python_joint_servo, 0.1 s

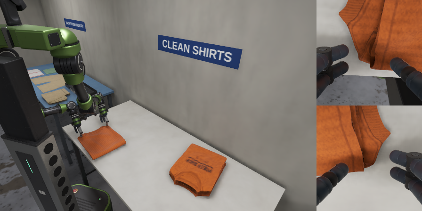R joints -24 17 62 -21 -111 -35, 485 -81 53, 2 3 -100, 54 84 4, 50, tips 0 -35 145, 12 33 146, -12 33 146. L joints -29 -15 99 38 -87 83, 287 36 53, 2 3 -100, -54 -84 -3, 50, tips 0 35 145, 12 -33 146, -12 -33 146. Torso joints 784. Base. Camera -701 -950 1017, 83 26 -50, 29 -96 -1
right.servo_j([-0.415, 0.303, 1.083, -0.369, -1.935, -0.617])
right.gripper.move(0.050)
right.move_thumb(0.000, -0.035, 0.145)
right.move_index(0.012, 0.033, 0.146)
right.move_middle(-0.012, 0.033, 0.146)
left.servo_j([-0.503, -0.268, 1.727, 0.661, -1.523, 1.447])
left.gripper.move(0.050)
left.move_thumb(0.000, 0.035, 0.145)
left.move_index(0.012, -0.033, 0.146)
left.move_middle(-0.012, -0.033, 0.146)
torso.move(0.784)
base.move(0.000, 0.000, 0.000)

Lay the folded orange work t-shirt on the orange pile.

right.move_thumb(0.000, -0.034, 0.145)
left.servo_j([-0.503, -0.269, 1.727, 0.661, -1.523, 1.446])
left.gripper.move(0.051)
torso.move(0.782)
